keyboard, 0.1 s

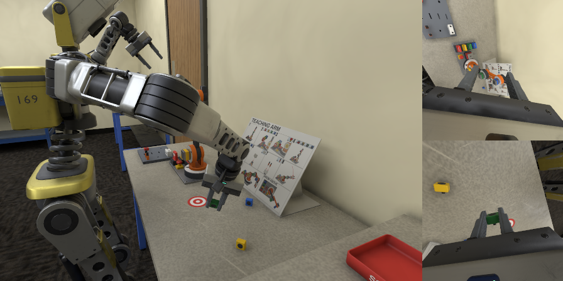R 5 400 645, -27 94 21, -96 -29 5, 25. L -257 -23 1162, 59 77 26, 80 -61 -1, 60. Base. Camera 1242, 0 29 96, 100 1 0

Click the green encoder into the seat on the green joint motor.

R> a10 r9 w23 i2 e2 j3 x10
